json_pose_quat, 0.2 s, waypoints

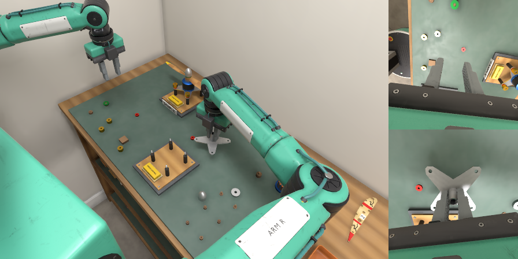R 619 -5 88, 0 0 -100, -1 -100 0, 15. L 540 366 217, 0 0 -100, 99 -17 0, 35. Base. Camera 109 -305 769, 54 40 -74, 61 -79 1
{"right": {"position": [0.619, -0.005, 0.088], "rotation": [0.002, 1.000, -0.003, 0.000], "gripper": 0.015}, "left": {"position": [0.540, 0.366, 0.217], "rotation": [0.000, -0.764, -0.645, 0.001], "gripper": 0.035}, "base": [0.000, 0.000, 0.000]}

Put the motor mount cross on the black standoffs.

{"right": {"position": [0.583, 0.015, 0.115], "rotation": [0.002, 1.000, -0.002, 0.000], "gripper": 0.000}, "left": {"position": [0.540, 0.367, 0.217]}}
